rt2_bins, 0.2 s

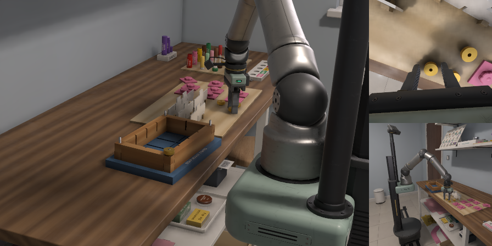R 346 -518 24, 0 0 -100, 51 -86 0, 42. Base. Camera -169 1185 639, 35 -87 -36, -92 -38 4

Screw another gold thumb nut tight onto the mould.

0 128 128 128 128 128 128 251 128 128 128
